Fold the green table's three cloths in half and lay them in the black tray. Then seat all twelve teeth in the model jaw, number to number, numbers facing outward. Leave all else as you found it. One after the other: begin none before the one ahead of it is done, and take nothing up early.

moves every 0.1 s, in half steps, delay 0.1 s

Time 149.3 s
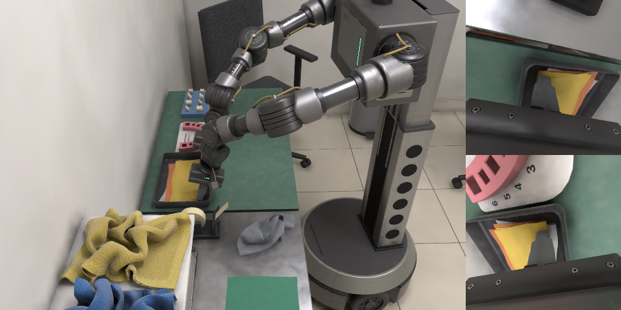C538 R460767574469595500595531499000e511672619 L459768528469595500405469501000e524667500

R500504500 L500504500
R500504500 L500506500
R500504500
R500504500 L500504500
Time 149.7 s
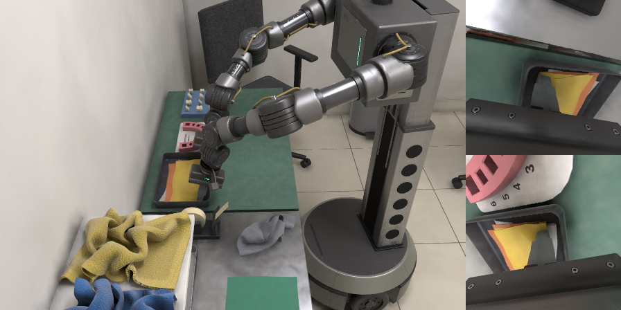C538 R460768574469595500595531499000e511673618 L460769528469595500405469501000e524668500

R500504500 L500504500
hold
hold
R502492501 L500488500
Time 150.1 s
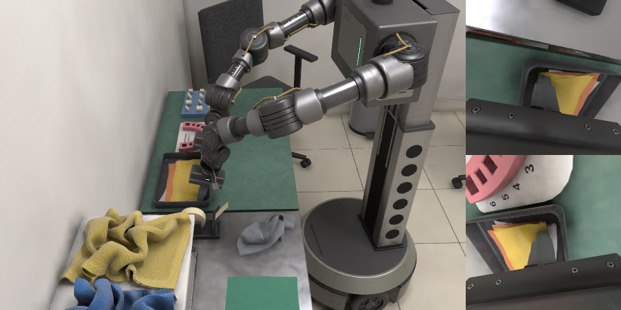C538 R460768574469595500595531499000e512673618 L460769528469595500405469501000e524668500

R502478501 L502474501
R502468501 L502464501
R504462502 L504460500
R510456503 L510456503498502499500
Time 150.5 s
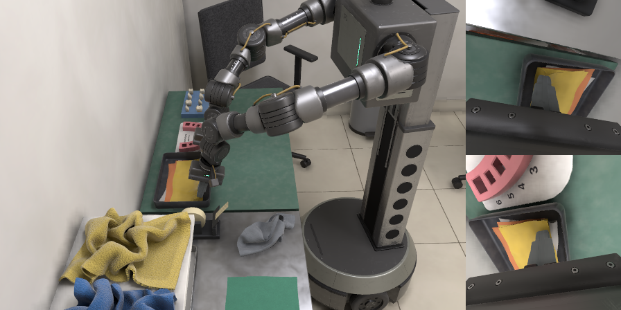C538 R461763574469595500595531499000e509668621 L460762528469595500405469501000e524663498

R513452504 L515454505
R521454508 L519454507
R524454509500500500510 L524454509500500500510
R529456509501500498507 L529456509501500498507
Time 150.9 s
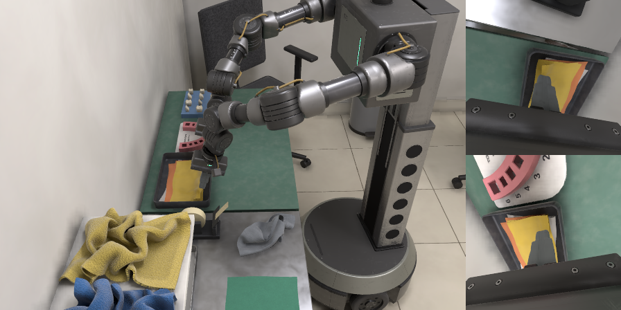C538 R465753576469595500595531499000e506661627 L464752529469595500405469502000e525655494

R529460509501500498511 L530460508501500498511
R532466507500500496500 L531466508500500496500
R534470507500500496512e493474519 L534470507501500494518
R539472507499500493500e494472517 L537470507499500493500
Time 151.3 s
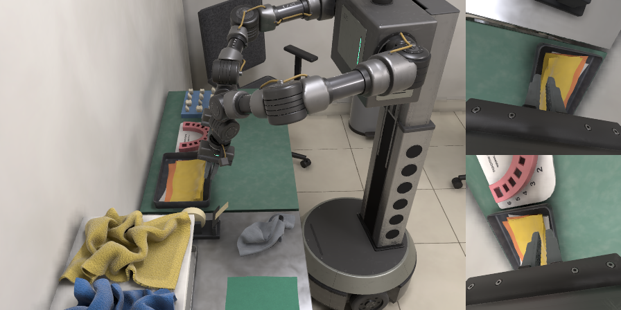C538 R471745577471596500596529499012e504655632 L471745531472596501404472502022e526649490

R537476507499500493500 L538474505499500493500
R524484505 L525484503
R508494502501500498500
hold
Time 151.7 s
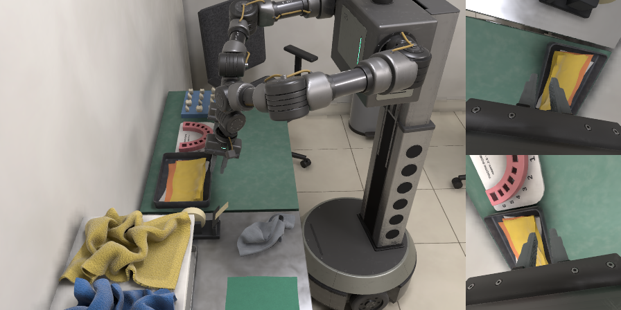C538 R477741579474597500597526499022e503652634 L476741532474597500403474502022e527646489

R499502497
hold
R502500501
hold
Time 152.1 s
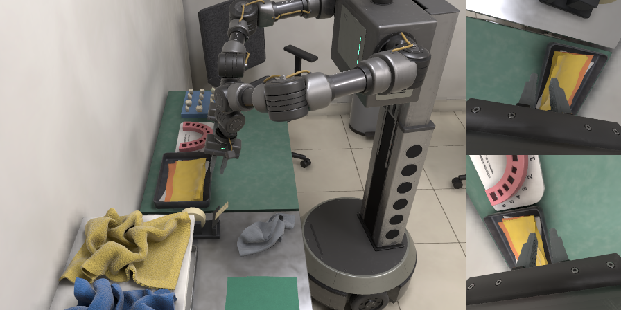C538 R476741578474597500597526499022e503652633 L476741532475597500403475502022e527646489

hold
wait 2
R499500502501498498503 L508498497500500500503
R497500505501496498509 L516498494501500498509
R494500508501492498500 L528498487500500496500
